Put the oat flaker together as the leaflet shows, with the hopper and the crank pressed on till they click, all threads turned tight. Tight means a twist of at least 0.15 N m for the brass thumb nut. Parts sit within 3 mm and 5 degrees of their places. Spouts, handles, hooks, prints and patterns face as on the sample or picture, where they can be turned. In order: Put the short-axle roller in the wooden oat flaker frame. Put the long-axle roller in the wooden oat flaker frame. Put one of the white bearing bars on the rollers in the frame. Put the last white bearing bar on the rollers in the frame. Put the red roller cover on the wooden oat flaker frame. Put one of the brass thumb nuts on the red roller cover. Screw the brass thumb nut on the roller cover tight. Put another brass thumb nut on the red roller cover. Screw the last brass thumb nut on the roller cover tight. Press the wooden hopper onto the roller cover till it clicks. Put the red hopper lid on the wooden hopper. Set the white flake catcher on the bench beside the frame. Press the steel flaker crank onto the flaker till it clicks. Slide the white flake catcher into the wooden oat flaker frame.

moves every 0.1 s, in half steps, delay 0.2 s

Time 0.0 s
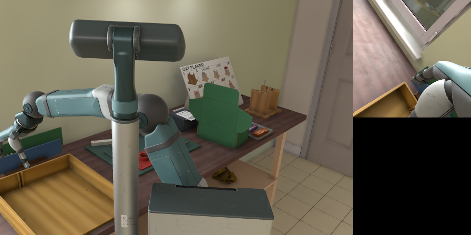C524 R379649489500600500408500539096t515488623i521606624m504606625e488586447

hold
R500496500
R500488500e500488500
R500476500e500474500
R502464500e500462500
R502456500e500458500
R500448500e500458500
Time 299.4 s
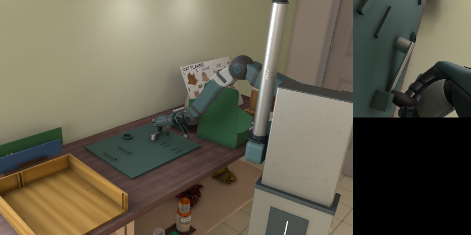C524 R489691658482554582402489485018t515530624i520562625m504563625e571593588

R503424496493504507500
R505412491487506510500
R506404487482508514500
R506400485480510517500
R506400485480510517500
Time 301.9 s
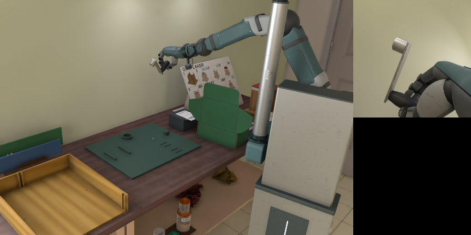C524 R493609647471580552415453525018t515529624i520562625m504563625e599545566

hold
B500500499
B500500494
B500500483
B500500469
R502500502 B500500457
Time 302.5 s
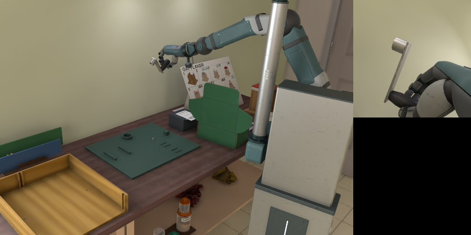C524 R493608648471580552415453525018t515529624i520562625m504563625e600545566

R502500502 B500500448
R502498500498500502500 B500500439
R502498500 B500500432
R504498500500500500500 B500500427
R502498500500500500500 B500500425
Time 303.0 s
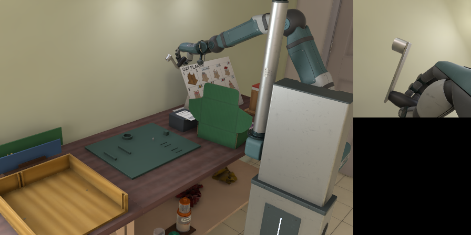C524 R520608672482580557423453542018t515529624i520562625m504563625e609545572

B500500424
B500500425
B500500428
B500500434
B500500441
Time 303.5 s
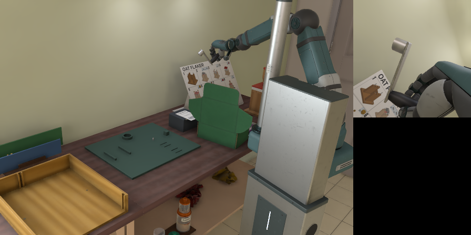C524 R561608694497580559436453560018t515529624i520562625m504563625e620545574

B500500450
B500500461
R498498498 B500500473
B500500485
R496498499
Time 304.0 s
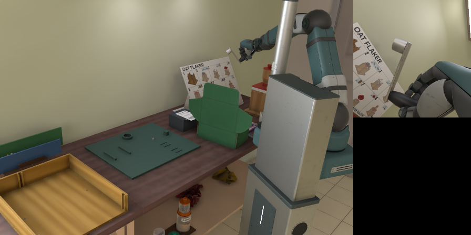C524 R598608705509580559450453572018t515529624i520562625m504563625e631545575

B504500502
B509500505
R504500500 B514500508
B518500510
B523500512
